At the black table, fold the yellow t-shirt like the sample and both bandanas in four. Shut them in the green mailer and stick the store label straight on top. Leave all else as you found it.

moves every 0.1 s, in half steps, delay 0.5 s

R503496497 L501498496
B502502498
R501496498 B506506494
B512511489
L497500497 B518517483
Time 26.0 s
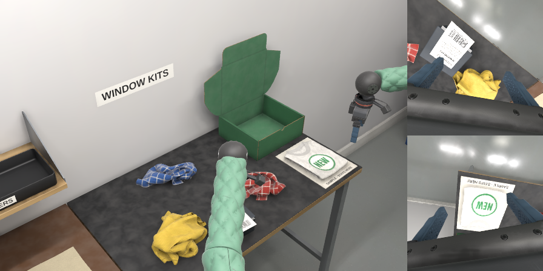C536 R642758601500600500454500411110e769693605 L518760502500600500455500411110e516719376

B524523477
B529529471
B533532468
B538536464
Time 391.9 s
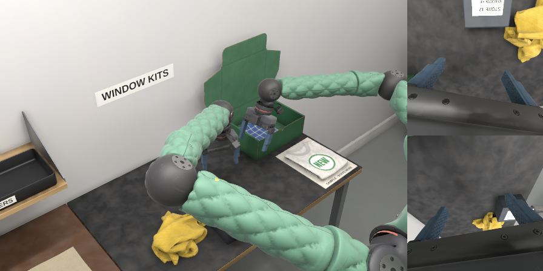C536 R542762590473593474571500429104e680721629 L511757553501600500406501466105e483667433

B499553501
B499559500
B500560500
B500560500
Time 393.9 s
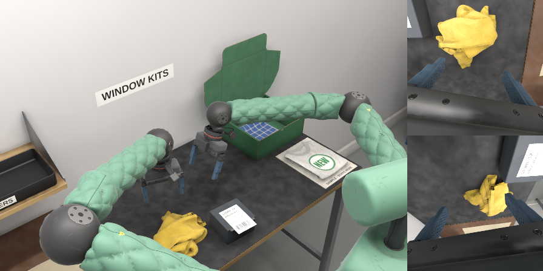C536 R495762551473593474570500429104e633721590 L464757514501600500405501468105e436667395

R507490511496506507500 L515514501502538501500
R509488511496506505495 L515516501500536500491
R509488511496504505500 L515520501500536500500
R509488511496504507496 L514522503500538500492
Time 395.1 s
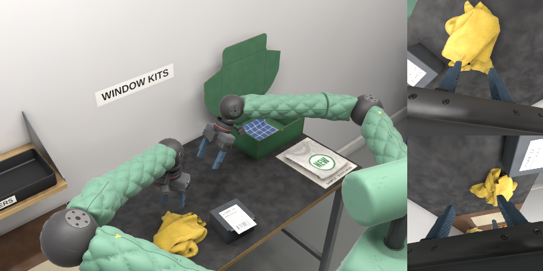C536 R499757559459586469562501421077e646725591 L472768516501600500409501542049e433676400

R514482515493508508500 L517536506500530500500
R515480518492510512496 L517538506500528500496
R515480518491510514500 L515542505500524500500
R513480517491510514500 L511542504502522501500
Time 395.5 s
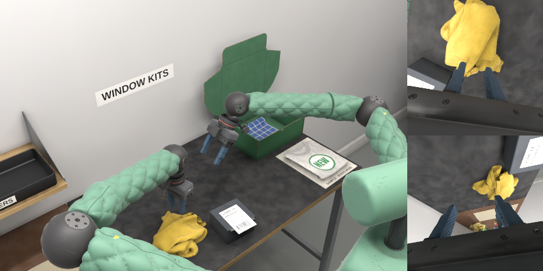C536 R502755563454582468558500418064e651727591 L475776517501600500426500567030e431681403

R511484512494508511500e522510499 L506538502502516501500e498524525
R510486509495506509497 L503532499
R506488506496504507500 L501526498
R504490506496504507500 L501524496
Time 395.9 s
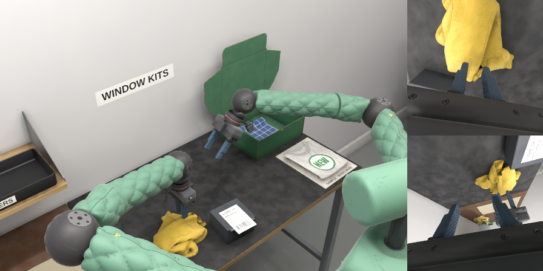C536 R504752566446577467553500415060e658729591 L478783518500600500439501579026e431686408

R503492503498504506500 L499518497
R502496501499502504500 L499512497
R501496498 L501504498
hold
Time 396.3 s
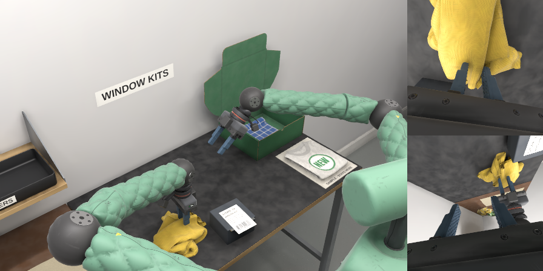C536 R506749569439572466549500413057e664730591 L479791519500600500444500583026e431689411

hold
hold
hold
hold
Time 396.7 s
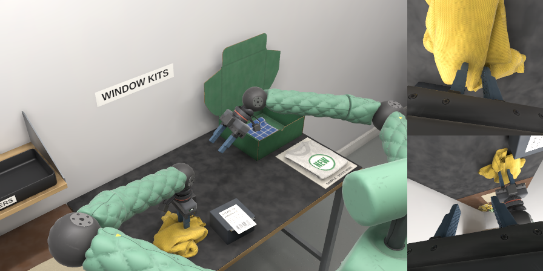C536 R507749570437570466547500412057e666731590 L479794519500600500444500583026e430691411

R497496495 L497498495
R496496492 L496498494
R496496492 L496498494
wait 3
L501496498500500500491
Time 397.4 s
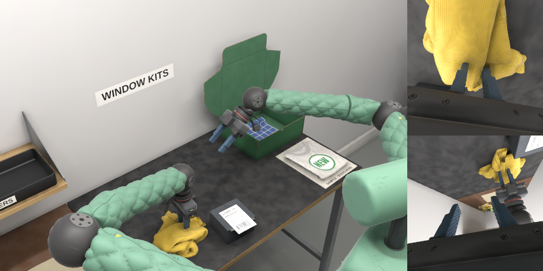C536 R506749569437570466547500412057e665731590 L478794518500600500444500583026e430691411

hold
hold
hold
hold
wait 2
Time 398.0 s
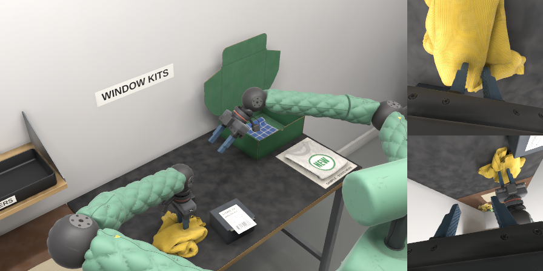C536 R506749569437570466547500412057e665731590 L478794518500600500444500583017e430691411

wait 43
L501498498500500500492
hold
hold
hold
hold
L501498496500500500497
hold
L501498498500500500504
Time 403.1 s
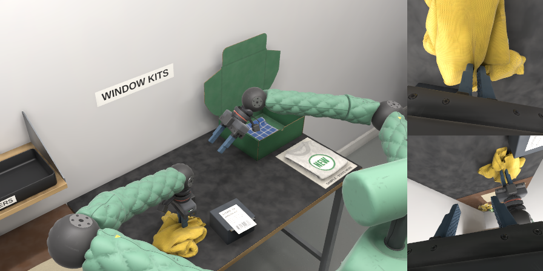C536 R506749569437570466547500412057e665731590 L478794518500600500444500583008e430691411

L499498497500500500503
L501496498500500500497
L501496498500500500497
L501498498500500500503
L499498497502500501495
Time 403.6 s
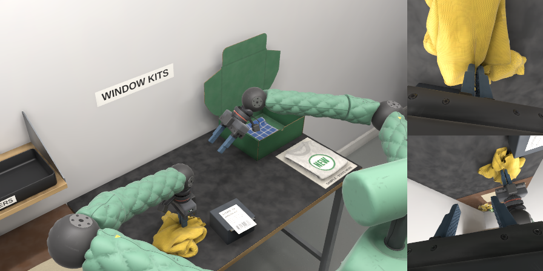C536 R506749569437570466547500412057e665731590 L478794518500600500444500583004e430691411

hold
hold
hold
hold
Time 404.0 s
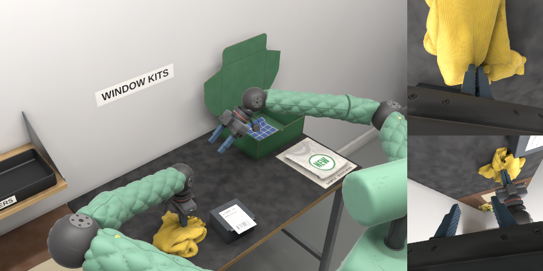C536 R506749569437570466547500412057e665731590 L478794518500600500444500583004e430691411

hold
hold
hold
L499488496
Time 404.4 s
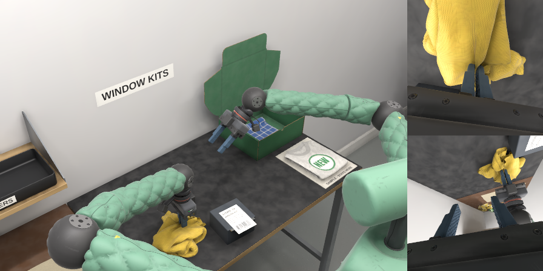C536 R506749569437570466547500412057e665731590 L478794518500600500444500583004e430691410

L497478495
L495466496e504488501
L493456496
L493448496
L493446496
L492446497
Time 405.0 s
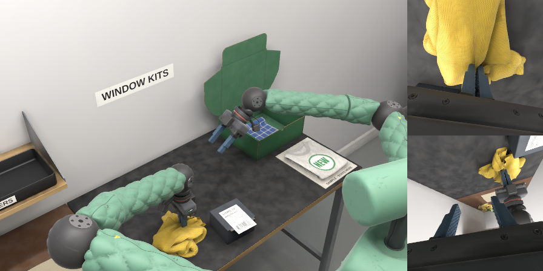C536 R506749569437570466547500412057e665731590 L478792518500600500444500583003e430690409

L492444499e506484500
L493442502e509478503
L494438504500498500500
L496436507
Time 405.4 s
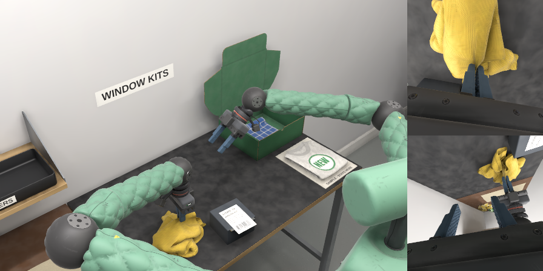C536 R506749569437570466547500412057e665731590 L477784518500600501444500583003e430686406

L492430510500498500500
L490428511e511478510
L488428511497498501500
L487424515499496502500
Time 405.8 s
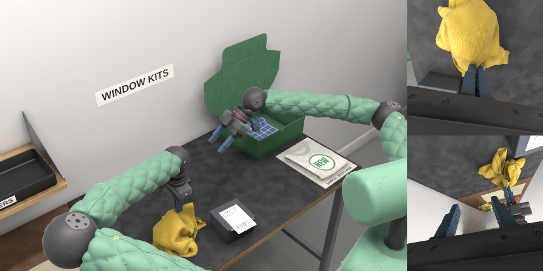C536 R506749569437570466547500412057e665731590 L475771518500600500444500583003e432681404

L487424515e510482514
L484422516500498500500e512480515
L485424514e512480515
L484420516500498500500e513480517
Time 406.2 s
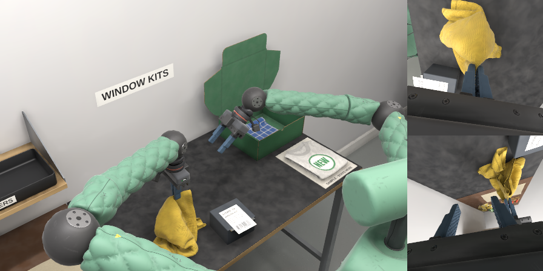C536 R506749569437570466547500412057e665731590 L473759520500600500443500582003e434675403

L484420518e515480520
L484424516500498500500e514482521
L484424516500496500500e513484523
L487426515e513484523
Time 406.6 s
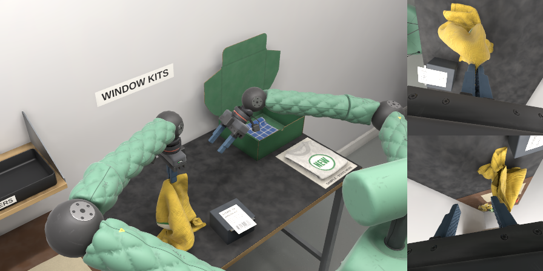C536 R506749569437570466547500412057e665731590 L470743524500600500441500581003e436670403

L487428515e515484526
L488424517500498500500e518482529
L490426518e517484531
L492428518499496502500e518486535
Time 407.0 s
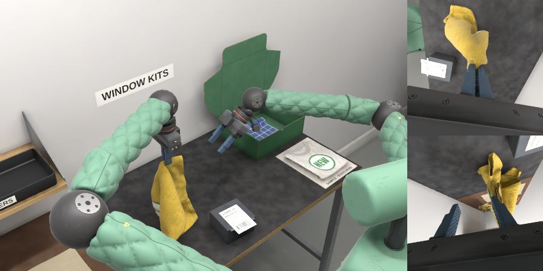C536 R506748569437570466547500412057e665731590 L466726529500600500440500580003e440665404

L493428521e521484539
L495428522502498501500e523482539
L494426523502498501500e524482542
L496428524e525484546
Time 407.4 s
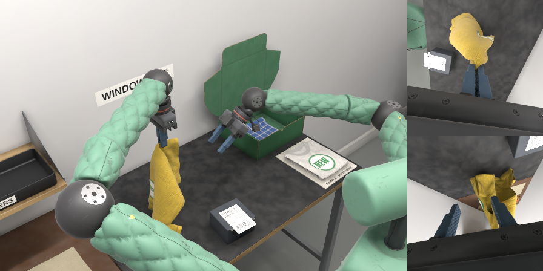C536 R506749569437570466547500412057e665731590 L464713532500600499439501579003e443660407

L496428524500498500500e525486551
L496430524500498500500e527486551
L496428524500496500500e529486552
L498442518e525492546
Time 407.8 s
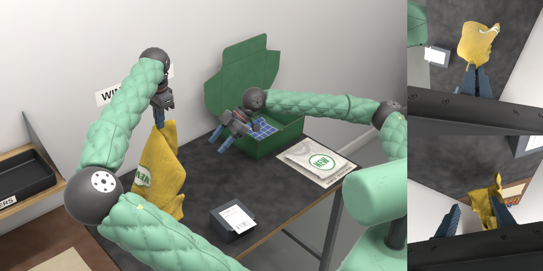C536 R506749569437570466547500412057e665731590 L463696538500600500437500578003e448654412

L499456515e520498540
L498476506
hold
hold
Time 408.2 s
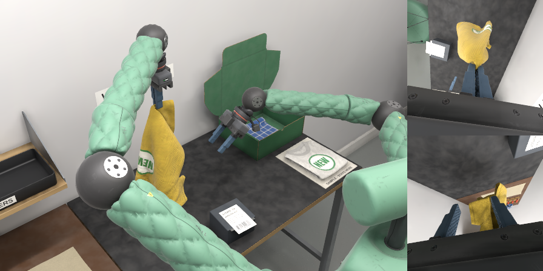C536 R506749569437570466547500412057e665731590 L462684543500600499436501577003e454650418

hold
hold
hold
hold
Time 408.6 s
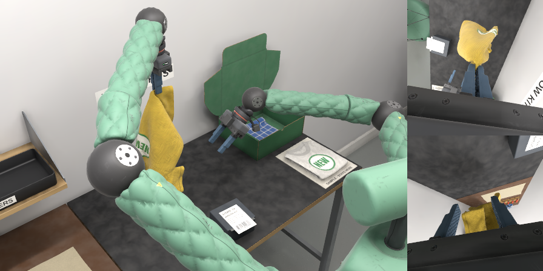C536 R506749569437570466547500412057e665731590 L462677546500600499436501577003e456648421

hold
hold
hold
hold
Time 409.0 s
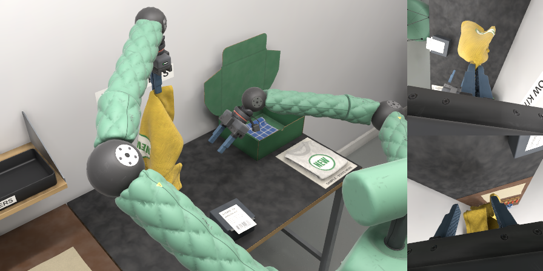C536 R506749569437570466547500412057e665731590 L462677546500600499436500577003e456648421

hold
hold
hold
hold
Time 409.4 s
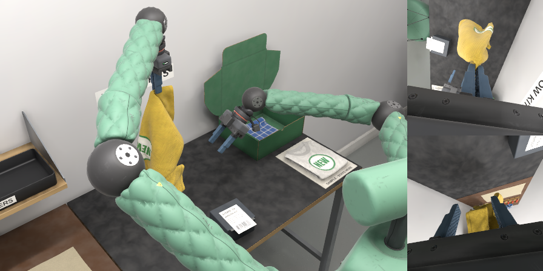C536 R506749569437570466547500412057e665731590 L462677546500600499436501577003e456648421

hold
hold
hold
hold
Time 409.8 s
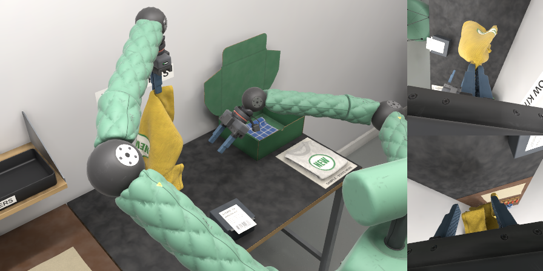C536 R506749569437570466547500412057e665731590 L462677546500600499436500577003e456648421

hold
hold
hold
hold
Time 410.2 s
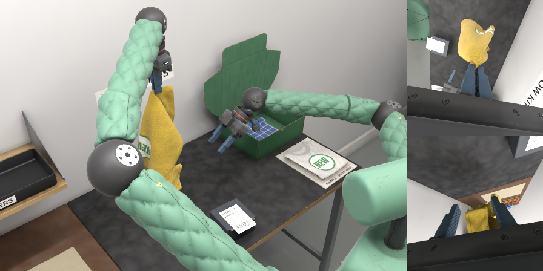C536 R506749569437570466547500412057e665731590 L462677546500600499436500577003e456648421

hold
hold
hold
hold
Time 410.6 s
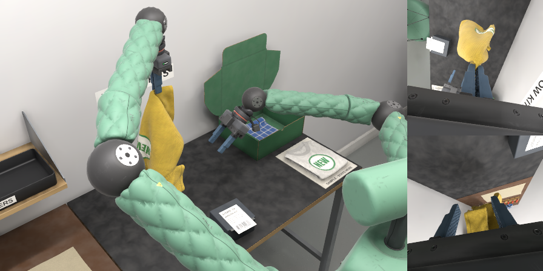C536 R506749569437570466547500412057e665731590 L462677546500600499436500577003e456648421

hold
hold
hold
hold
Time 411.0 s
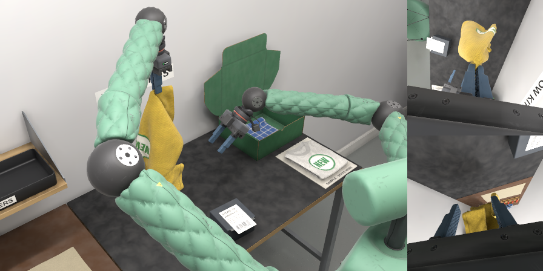C536 R506749569437570466547500412057e665731590 L462677546500600499436500577003e456648421

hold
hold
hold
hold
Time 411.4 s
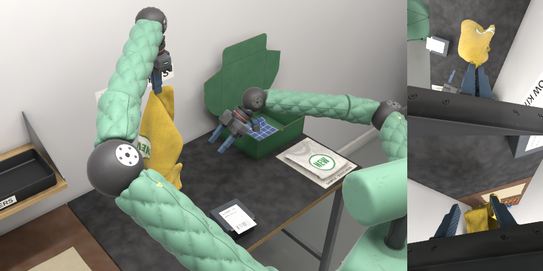C536 R506749569437570466547500412057e665731590 L462677546500600499436500577003e456648421

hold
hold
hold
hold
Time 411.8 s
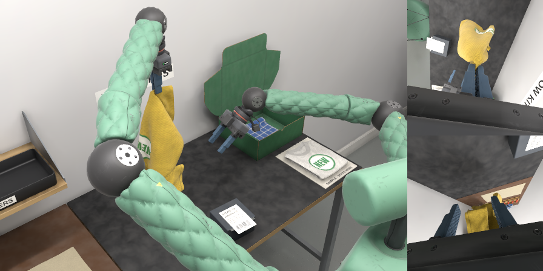C536 R506749569437570466547500412057e665731590 L462677546500600499436500577003e456648421

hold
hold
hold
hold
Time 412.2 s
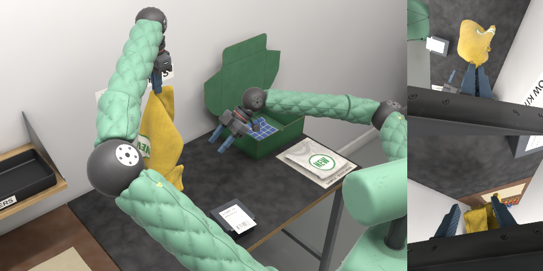C536 R506749569437570466547500412057e665731590 L462677546500600499436500577003e456648421

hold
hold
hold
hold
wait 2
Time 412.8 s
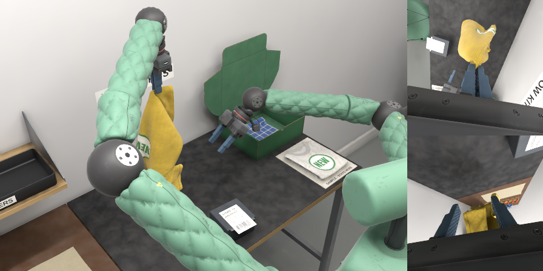C536 R506749569437570466547500412057e665731590 L462677546500600499436500577003e456648421

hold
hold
R491500489497500503500
R484502480496498507500
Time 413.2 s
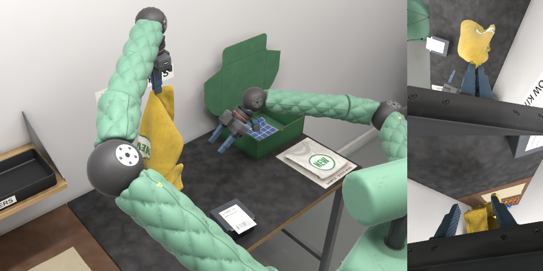C536 R506749569437570466547500412057e665731590 L462677546500600499436501577003e456648421

R473506468492496512500
R466506461491494516500
R465508459491494516500e468542500
R466508457491494516503e473540499
R466508455490494518500e469544498
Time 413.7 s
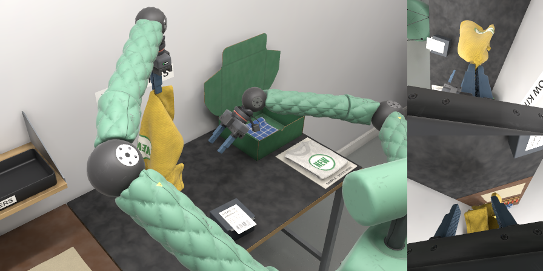C536 R504749567435568465548500412057e664733591 L462677546500600499436500577003e456648421

R468510456490494518500e473548498
R468508456490494518500
R469510454488494517500
R472512457487494519500
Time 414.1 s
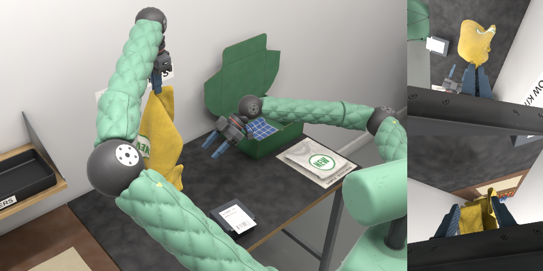C536 R498751561431559459551499414057e660739591 L462677546500600499436501577003e456648421

R473512455487492519500
R473514453485492518497
R477512456485494518500e470572484
R483510463489494515500
